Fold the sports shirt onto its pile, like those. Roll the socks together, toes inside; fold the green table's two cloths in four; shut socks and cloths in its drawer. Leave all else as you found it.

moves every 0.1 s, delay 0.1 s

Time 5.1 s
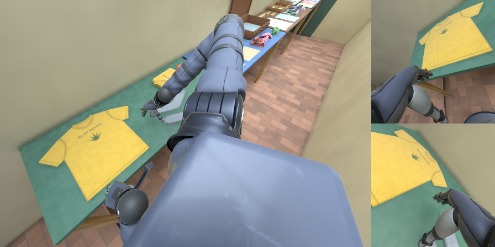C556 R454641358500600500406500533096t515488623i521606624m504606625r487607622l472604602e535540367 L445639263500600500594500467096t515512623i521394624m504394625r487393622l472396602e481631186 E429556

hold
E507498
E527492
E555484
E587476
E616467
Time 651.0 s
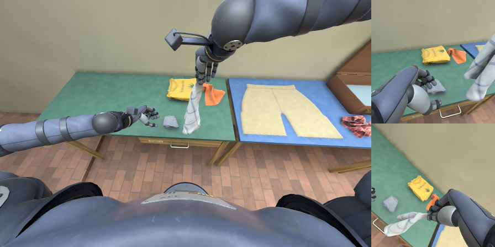C558 R514569339500600500487500599000t516544626i521553626m504548626r488547622l472549609e591497291 L465622331557582502504500400032t515477624i521429625m504430625r487429622l473427609e369562270 E503558

R500500500500493500500
R500500499500486500500
R500500499500483500500
R500500499500483500500
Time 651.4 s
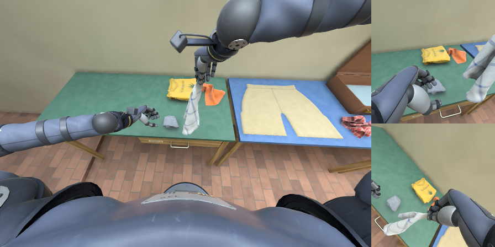C558 R514569339500600500474500597000t516544626i522553626m504548626r488547622l472549609e594498291 L465622331557582502504500400032t515477624i521429625m504430625r487429622l473427609e369562270 E503558

R500500499500483500500
R499499499500483500500e511508499 L500500500
R499499500500483500500
R499500500500483500500
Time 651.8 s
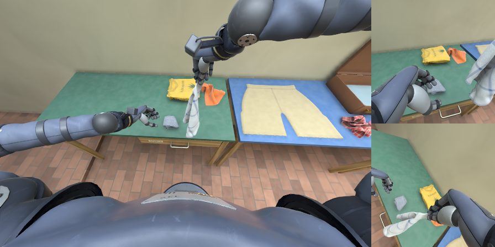C558 R513569338500600500451500587000t515544625i522553626m504548626r488547622l472549609e599503290 L465622331557582503504500400032t515477624i521429625m504430625r487429622l473427609e369562270 E503558

R499500499500483501500
R500500499500483501500
R500500499500484500500
R499500499500484500500
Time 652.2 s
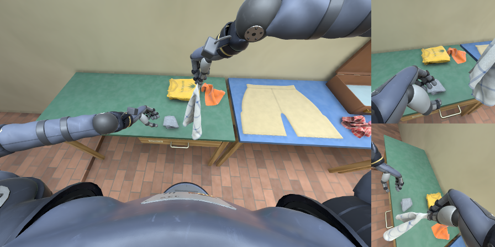C558 R513570338500600500431500572000t515544625i522553626m504548626r488547622l472549609e604508291 L465622331557582502504500400032t515477624i521429625m504430625r487429622l473427609e369562270 E503558

R499500499500483500500
R499500499500483500500e504512504
R500500499500483500500
R499499499500483500500
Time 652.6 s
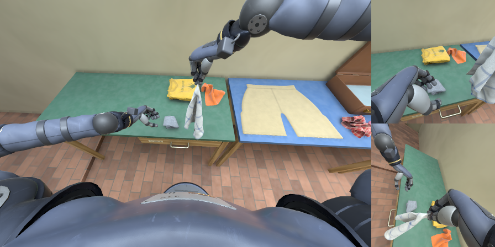C558 R512570338500600500415500553000t515544625i522553626m504549626r488547622l472549609e606514293 L465622331557582502504500400032t515477624i521429625m504430625r487429622l473427609e369562270 E503558

R499500499499483500500
R499500500499483500500
R500500500500483500500
R499500499500483500500
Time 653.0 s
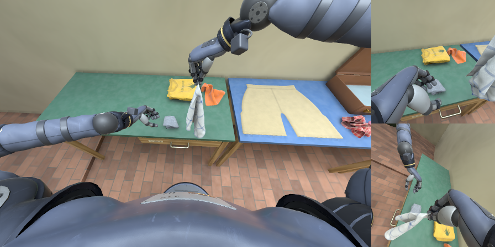C558 R512570337500600500405500530000t514544625i522553626m504549626r488547622l472549609e607520296 L465622331557582503504500400032t515477624i521429625m504430625r487429622l473427609e369562270 E503558

R499500499500483500500e496510507
R499500499500483500500
R499500499500483500500
R499500499500483500500
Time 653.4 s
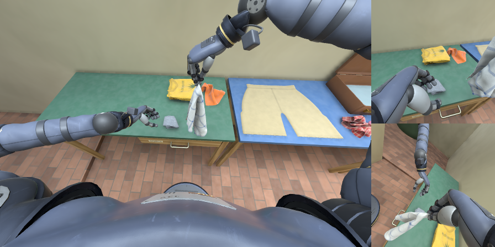C558 R512569337500600500400500505000t514545625i522553626m504549626r488547622l472549609e605525299 L465622331557582502504500400032t515477624i521429625m504430625r487429622l473427609e369562270 E503558

R500500500500483500500
R500500499500483500500e490504508
R499500499500483500500
R499500499500484500500
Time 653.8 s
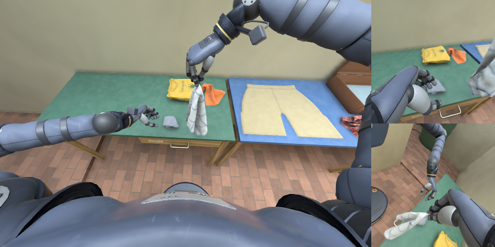C558 R512570337500600500402500480000t514545625i522552626m504550626r488547622l472549609e601529302 L465622331557582502504500400032t515477624i521429625m504430625r487429622l473427609e369562270 E503558

R499500499500483500500
R499500499500483500500
R499500499500483500500
R500500499500485499500
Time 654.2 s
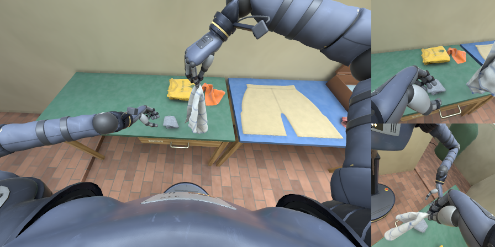C558 R511570336499600500410499457000t514545625i522552626m504550626r488547622l472549609e597531306 L465622331557582503504500400032t515477624i521429625m504430625r487429622l473427609e369562270 E503558

R500500499500490499500
hold
hold
hold
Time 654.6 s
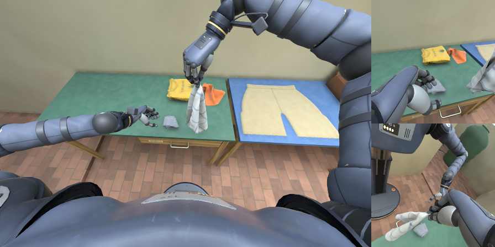C558 R511570336500600500416500446000t513545625i522552626m503550626r488547622l472549609e593532308 L465622331557582502504500400032t515477624i521429625m504430625r487429622l473427609e369562270 E503558

hold
hold
hold
R501499501
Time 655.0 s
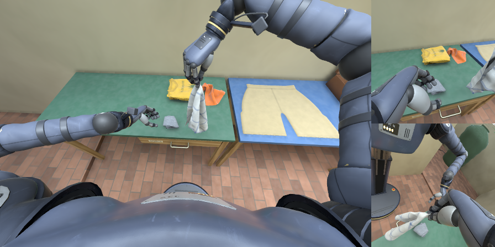C558 R511570336500600500416500446000t513545625i522552626m503550626r488547622l472549609e593532308 L465622331557582502504500400032t515477624i521429625m504430625r487429622l473427609e369562270 E503558

hold
hold
R500500499
hold
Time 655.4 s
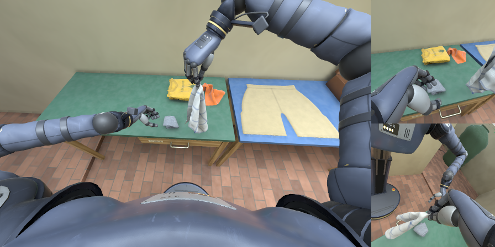C558 R511569336500600500416500446000t513545625i522552626m503550626r488547622l472549609e593532308 L465622331557582502504500400032t515477624i521429625m504430625r487429622l473427609e369562270 E503558

hold
R500500500 L500500500
hold
hold
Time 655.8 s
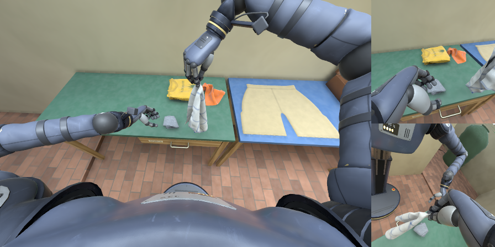C558 R511569336500600500416500446000t513545625i522552626m503550626r488547622l472549609e593532308 L465622331557582502504500400032t515477624i521429625m504430625r487429622l473427609e369562270 E503558

hold
hold
hold
hold
hold
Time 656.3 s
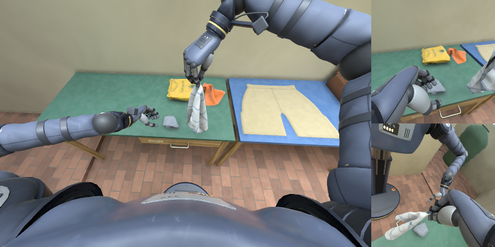C558 R511569336500600500416500446000t513545625i522552626m503550626r488547622l472549609e593532308 L465622331557582502504500400032t515477624i521429625m504430625r487429622l473427609e369562270 E503558

hold
hold
hold
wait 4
L510503500500496500500
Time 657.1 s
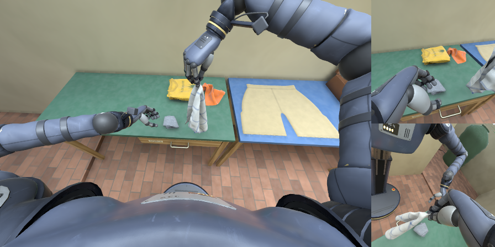C558 R511569336500600500416500446000t513545625i522552626m503550626r488547622l472549609e593532308 L465622331557582502504500400032t515477624i521429625m504430625r487429622l473427609e369562270 E503558

L519507500500493500500
L524508499500492500500
L524508499500491500500i500499500r500501500
L524507499500491500500t501496500i500501500m500501500
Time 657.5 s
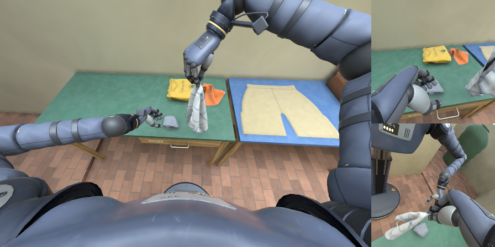C558 R511569336500600500416500446000t513545625i522552626m503550626r488547622l472549609e593532308 L472625331557582507512500401032t515477624i521429625m504430625r487429622l473427609e373568276 E503558

L524507499500491500500t501500500l500501500e523522524
L524508500500492500500t501496500
L524508500500492500500t500501500
L523508499500491500500
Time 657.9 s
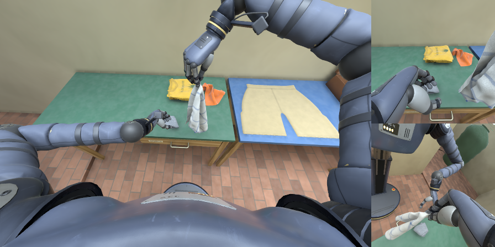C558 R511569336500600500416500446000t513545625i522552626m503550626r488547622l472549609e593532308 L482628331556582514525500403030t515475624i521430625m504430625r487430622l473428609e383578285 E503558

L523508500500491500500i500499500
L524508500500491500500i500500501
L522507499500492501500e531519515
L514504499500495501500i500501500
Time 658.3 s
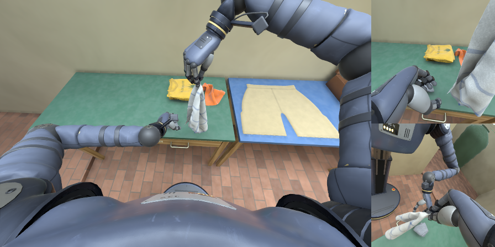C558 R511569336500600500416500446000t513545625i522552626m503550626r488547622l472549609e593532308 L492631332554582521537500407030t515475624i521430625m504430625r487430622l473428609e395589292 E503558

hold
hold
hold
hold
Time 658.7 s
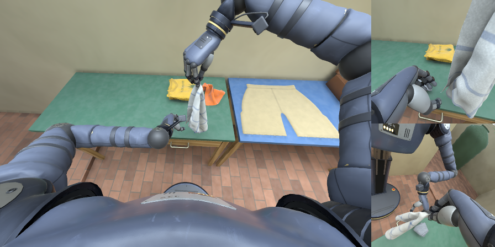C558 R511569336500600500416500446000t513545625i522552626m503550626r488547622l472549609e593532308 L495632331552582524542500409030t515476624i521431625m504430625r487430622l473428609e400592294 E503558

hold
hold
hold
hold
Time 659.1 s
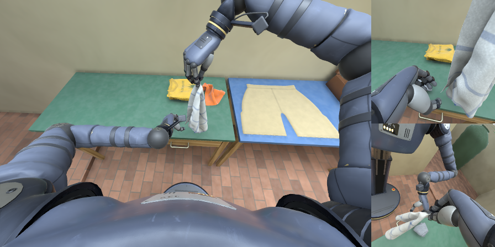C558 R511569336500600500416500446000t513545625i522552626m503550626r488547622l472549609e593532308 L495632331552582524541500409030t515476624i521431625m504430625r487430622l473428609e400592294 E503558

hold
hold
hold
hold
hold
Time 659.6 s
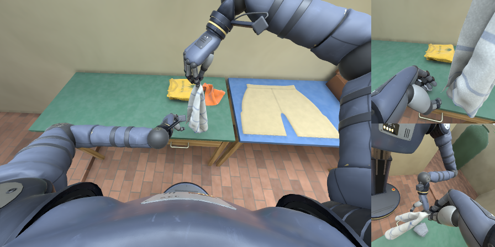C558 R511569336500600500416500446000t513545625i522552626m503550626r488547622l472549609e593532308 L495632331552582524541500409030t515476624i521431625m504430625r487430622l473428609e400591294 E503558

hold
L505500503
L510501506
L512501507
L512501507
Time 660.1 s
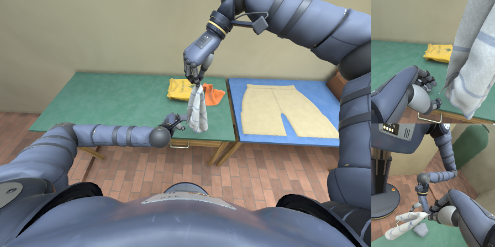C558 R511569336500600500416500446000t513545625i522552626m503550626r488547622l472549609e593532308 L497632333552582524541500409030t515476624i521431625m504430625r487430622l473428609e402592295 E503558

L512501507
L510501507
L507500504
hold
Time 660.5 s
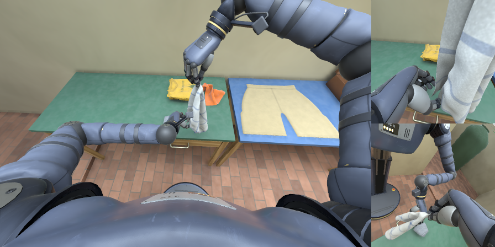C558 R511569336500600500416500446000t513545625i522552626m503550626r488547622l472549609e593532308 L502633336552582523541500409030t515476624i521431625m504430625r487430622l473428609e407594298 E503558

hold
hold
Lr500504500l500504500
Lt500495500i500502500m500501500
Lt500498500i500503500m500503500l500503500
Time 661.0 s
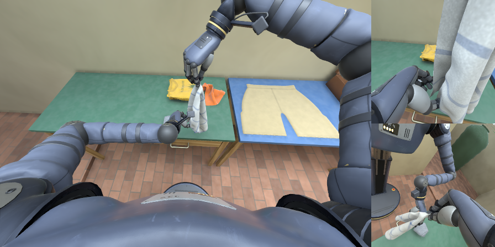C558 R511569336500600500416500446000t513545625i522552626m503550626r488547622l472549609e593532308 L502633336552582524541500409030t515475624i521431625m504430625r487431622l473430609e408594298 E503558

Lt500498500i500501500m500501500l500501500
Lt500493498i499504499m500503499
Lt500499500i500501500m499500500
Lt500495499i500503500m500501500
